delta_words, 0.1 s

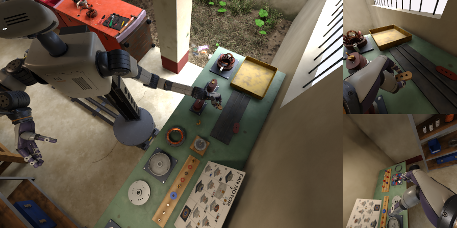R -515 586 94, 77 43 -47, -62 33 -72, 96, tips 15 -12 123, 21 106 124, 4 106 125, -13 107 122, -28 104 102. L 284 1021 485, 38 83 -40, -73 1 -68, 9, tips 14 -29 124, 16 -63 125, 7 -44 65, -9 -41 58, -21 -40 52. Base. Camera 1082, -4 92 38, 100 5 0

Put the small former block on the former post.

R right 0 L left 15 up 16 away 2 tipaway 1 cw 10 tipleft 1 close 9t502484495i502516495m500500498r499499499l500500500 B500500500
